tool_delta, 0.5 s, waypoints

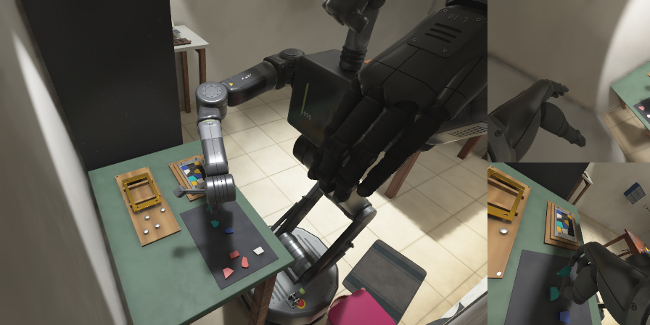R -53 712 611, -1 100 3, -9 -3 100, 12, tips 18 28 107, 18 65 109, 6 44 65, -10 42 58, -21 41 53. L 133 179 230, 0 100 0, 85 0 52, 96, tips 15 12 123, 21 -106 124, 4 -106 125, -13 -107 122, -28 -104 102. Base. Camera 756, 4 65 76, 100 -6 0

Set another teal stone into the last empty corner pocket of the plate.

R511595503500497581488t500504499i501496498m500500500r500500500l500500500 L500500500 B500500500
